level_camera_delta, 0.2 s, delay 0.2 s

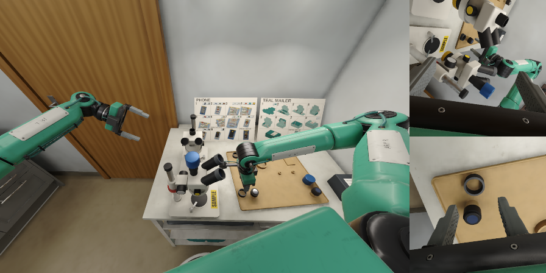R 182 585 319, 14 99 2, -8 -1 100, 55. L -269 365 451, 86 50 -3, 49 -83 25, 110. Base. Camera 691, 0 68 73, 100 0 0

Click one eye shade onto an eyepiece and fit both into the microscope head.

R502524494500500496500 L500500500 B500500500
